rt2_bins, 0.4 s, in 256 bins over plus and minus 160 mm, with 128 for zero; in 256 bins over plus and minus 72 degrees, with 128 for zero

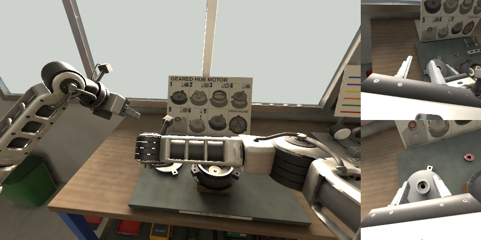R 521 96 79, 73 -3 -68, -4 -100 0, 60. L 536 218 215, 65 -28 -71, -39 -92 0, 44. Base. Camera 130 9 440, 86 8 -51, 10 -100 0

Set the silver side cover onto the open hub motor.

0 128 128 110 128 129 127 116 128 128 128 128 128 128 154 128 128 128
